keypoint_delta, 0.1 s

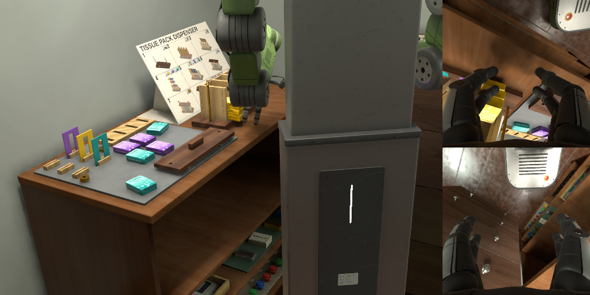R 371 523 1436, 0 100 0, -100 0 -2, 126, tips 18 -74 147, 18 74 147, -18 74 147, -18 -74 147. L 58 614 1616, -20 97 12, -15 9 -98, 60, tips 18 38 147, 18 -38 147, -18 -38 147, -18 38 147. Base. Camera 672, -3 41 91, 100 7 0

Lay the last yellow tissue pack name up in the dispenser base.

R499500501501500499501500499 L497525498501500496493498506t500500500i500500500m500499500r500501500 B500500500
